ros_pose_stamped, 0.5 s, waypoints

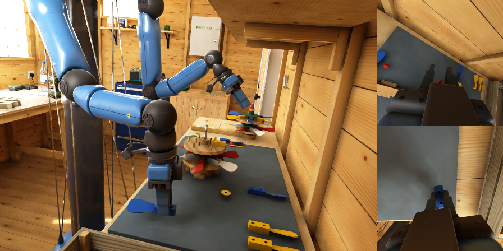R 621 -149 74, 8 6 -99, 61 -79 0, 19. L 505 370 255, 64 23 -73, 64 -68 34, 30. Base. Camera 1003 -512 432, -64 72 -27, 73 68 8
right_pose: {position: {x: 0.6213, y: -0.1488, z: 0.0736}, orientation: {x: -0.945, y: -0.322, z: -0.048, w: 0.017}}
right_gripper: {position: 0.0187}
left_pose: {position: {x: 0.5053, y: 0.3699, z: 0.2546}, orientation: {x: 0.842, y: 0.397, z: 0.363, w: 0.033}}
left_gripper: {position: 0.0297}
base: {forward: 0.0000, left: 0.0000, turn_left: 0.000}

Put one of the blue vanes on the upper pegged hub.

right_pose: {position: {x: 0.5271, y: 0.0126, z: 0.1541}, orientation: {x: -0.957, y: -0.286, z: -0.040, w: 0.014}}
right_gripper: {position: 0.0000}
left_pose: {position: {x: 0.5049, y: 0.3704, z: 0.2547}, orientation: {x: 0.842, y: 0.397, z: 0.363, w: 0.034}}
base: {forward: 0.0000, left: -0.0001, turn_left: 0.000}
